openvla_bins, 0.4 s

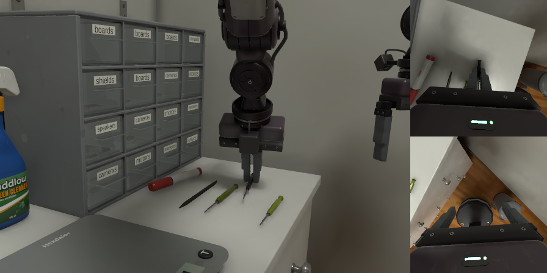R 343 24 636, -3 98 21, 94 -4 33, 110. L 89 73 723, 6 85 52, 97 8 -24, 7. Camera 247, 3 -98 -21

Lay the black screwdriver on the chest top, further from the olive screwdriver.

128 128 128 128 128 128 255 153 108 136 126 148 133 0
